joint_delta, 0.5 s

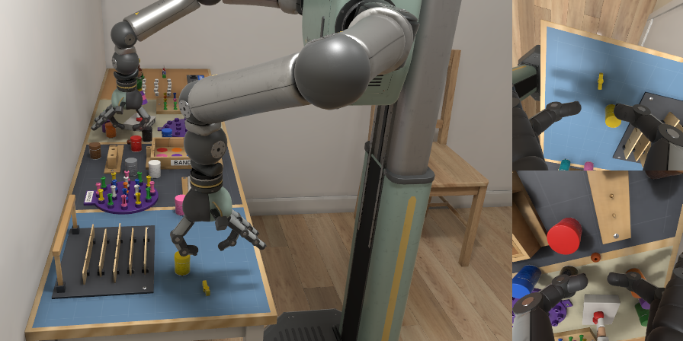R joints 89 44 -118 70 -66 -1 127, 592 -432 49, 2 -17 -99, 99 -15 5, 23, tips 0 -21 129, 23 102 130, 0 19 130, -23 103 129. L joints 102 62 -124 121 -67 -6 -25, 402 322 96, -3 -1 -100, 99 16 -3, 39, tips 0 29 129, 23 -103 129, 0 -28 130, -23 -102 129. Torso joints 786. Base. Camera 479 1218 723, -16 -88 -44, -99 16 5

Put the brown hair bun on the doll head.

R450477501452539498487499t500500500i500502499m500500500r500500500 L500500500500500500500499t500500500i500500500m500500500r500500500 B500500500
